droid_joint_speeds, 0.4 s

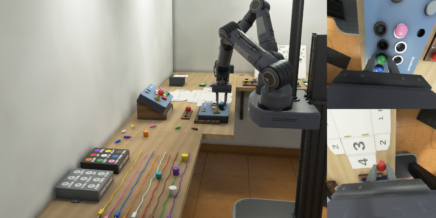R joints 42 16 8 118 -30 39 -102, 320 -414 137, 0 0 -100, -100 0 0, 26. L joints -46 74 13 80 -34 49 -10, 329 -220 60, 0 0 -100, 100 0 0, 34. Torso joints 569. Base. Camera 244 1909 640, 19 -94 -28, -98 -19 -2

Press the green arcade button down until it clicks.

[0.00, 0.00, 0.00, 0.00, 0.00, 0.00, 0.00, 1.00, 0.00, -0.06, 0.02, -0.01, 0.03, 0.07, -0.02, 0.69, 0.000, 0.000, 0.000, 0.000]
